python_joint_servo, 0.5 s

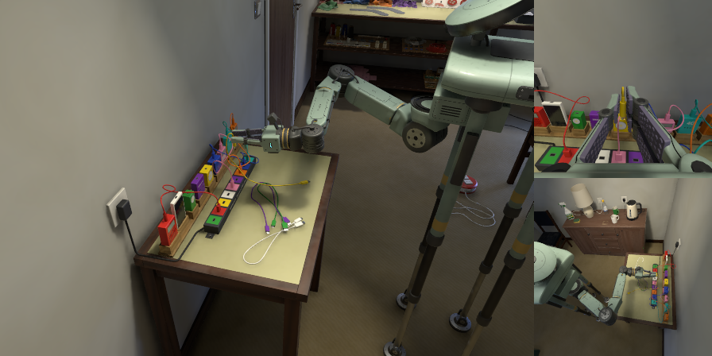R joints 23 104 -91 125 17 -87 -82, 768 308 227, 97 22 -12, 23 -97 1, 10. Torso joints 603. Base. Camera 200 1275 872, 35 -73 -58, -90 -43 0
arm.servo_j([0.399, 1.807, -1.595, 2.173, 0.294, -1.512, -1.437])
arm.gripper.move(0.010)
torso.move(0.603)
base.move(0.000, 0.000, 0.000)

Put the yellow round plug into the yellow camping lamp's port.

arm.servo_j([0.279, 1.686, -1.784, 1.894, 0.040, -1.401, -1.356])
arm.gripper.move(0.000)
